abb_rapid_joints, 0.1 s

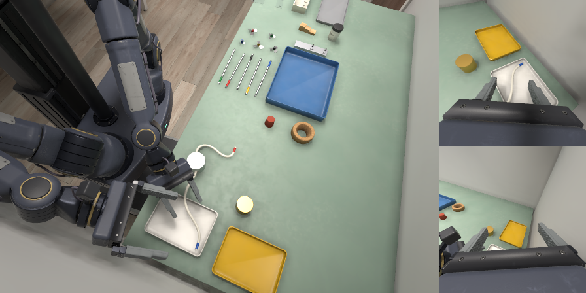R joints 2 -33 -16 132 40 19 90, 384 -312 255, 93 15 -34, 24 -94 24, 110. L joints -73 46 -17 106 93 -13 102, 381 -236 79, 57 -48 -66, -64 -77 0, 68. Torso joints 408. Camera 486 -357 764, -9 42 -90, 95 30 4
T_ROB_R: MoveAbsJ [1.5,-32.6,-16.1,131.7,40.3,18.9,90.3], vmax, fine, tool0;
T_ROB_R: g_MoveTo 110.0;
T_ROB_L: MoveAbsJ [-73.3,45.7,-16.8,106.0,92.7,-13.1,101.9], vmax, fine, tool0;
T_ROB_L: g_MoveTo 68.4;
Set_torso [407.9];

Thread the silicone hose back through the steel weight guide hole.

T_ROB_R: MoveAbsJ [1.6,-32.6,-16.0,131.7,40.2,18.9,90.3], vmax, fine, tool0;
T_ROB_L: MoveAbsJ [-70.8,36.5,-15.8,112.3,94.7,-11.5,93.3], vmax, fine, tool0;
T_ROB_L: g_MoveTo 80.4;
